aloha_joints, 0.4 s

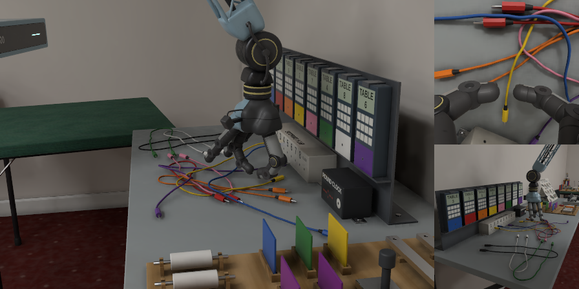R joints 25 62 22 94 -34 33 -118, 737 -106 38, -3 4 -100, -68 73 5, 17, tips 0 -21 158, 30 125 157, 0 19 160, -30 125 157. Torso joints 628. Base. Camera 705 -1193 411, -5 96 -27, 100 4 -3
[0.444, 1.077, 0.383, 1.648, -0.589, 0.569, -2.052, 0.11, 0.000, -0.021, 0.158, 0.030, 0.125, 0.157, 0.000, 0.019, 0.160, -0.030, 0.125, 0.157, 0.628, 0.000, 0.000, 0.000]

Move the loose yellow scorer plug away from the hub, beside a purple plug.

[0.389, 1.124, 0.388, 1.561, -0.574, 0.614, -2.025, 0.11, 0.000, -0.021, 0.158, 0.030, 0.125, 0.157, 0.000, 0.018, 0.161, -0.030, 0.124, 0.157, 0.628, 0.000, 0.000, 0.000]
